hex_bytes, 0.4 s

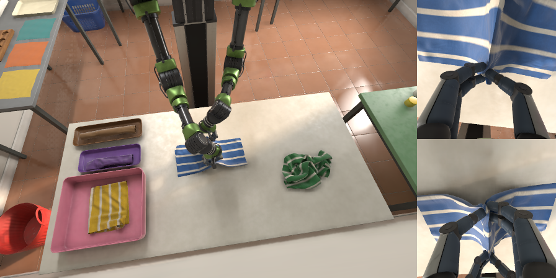R 5 972 348, -2 100 -6, -98 -3 -18, 0, tips 0 -8 142, 12 9 145, -12 8 145. L -13 972 476, 6 99 -12, -98 3 -18, 0, tips 0 7 143, 12 -8 145, -12 -7 144. Base. Camera 1057, -1 90 44, 100 1 0

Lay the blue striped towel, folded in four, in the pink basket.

8178026A181781A81EFFF8008008008008008008008008008387F76A47D58497FCFFF800800800800800800800800800800800800
